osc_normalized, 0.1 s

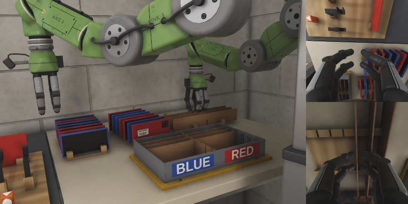R 494 -259 61, 0 0 -100, -98 20 0, 10, tips 19 -13 147, 18 13 146, -18 13 146, -18 -13 147. L 470 332 175, 0 0 -100, 98 -21 0, 16, tips 18 16 147, 18 -16 146, -18 -16 146, -18 16 146. Base. Camera -255 531 317, 78 -59 -20, -61 -79 -4

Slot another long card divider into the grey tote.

[0.000, 0.000, 0.000, 0.000, 0.000, 0.000, 0.86, 0.000, 0.016, 0.000, 0.000, -0.013, 0.000, 0.000, -0.016, 0.000, 0.000, 0.017, 0.001, 0.000, 0.000, 0.000, 0.000, 0.000, 0.000, 0.74, 0.000, 0.000, 0.000, 0.000, 0.000, 0.000, 0.000, 0.000, 0.000, 0.000, 0.000, 0.000, 0.000, 0.000, 0.000]
